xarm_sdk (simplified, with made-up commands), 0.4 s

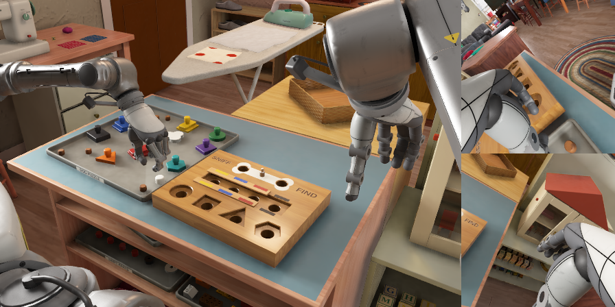R 528 -321 292, 0 0 -100, 100 0 0, 104, tips 9 -10 133, 25 112 135, 7 113 135, -11 113 131. L 494 202 81, 1 -6 -100, -3 100 -6, 18, tips 16 -26 123, 17 -74 124, 7 -47 80, -11 -44 71. Camera 33 -536 611, 61 61 -50, 71 -70 1
right.set_servo_cartesian([528.5, -320.9, 291.6, -179.9, 0.0, 90.0])
right.set_gripper_position(850)
right.move_thumb(8.8, -10.0, 133.1)
right.move_index(24.9, 112.2, 134.9)
right.move_middle(6.5, 112.7, 135.3)
right.move_ring(-11.4, 113.1, 131.3)
left.set_servo_cartesian([493.9, 202.0, 80.7, -176.7, 0.4, -178.0])
left.set_gripper_position(149)
left.move_thumb(15.6, -26.2, 122.5)
left.move_index(17.3, -74.4, 123.8)
left.move_middle(6.9, -46.8, 79.9)
left.move_ring(-10.8, -43.6, 71.3)

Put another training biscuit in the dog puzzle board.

right.set_servo_cartesian([529.1, -321.0, 291.3, -179.9, 0.1, 90.0])
left.set_servo_cartesian([482.6, 222.2, 35.7, -177.1, -0.3, -180.0])
left.set_gripper_position(148)
left.move_thumb(15.9, -26.1, 122.6)
left.move_index(17.9, -74.3, 123.8)
left.move_middle(6.9, -46.9, 79.2)
left.move_ring(-10.8, -43.6, 71.4)
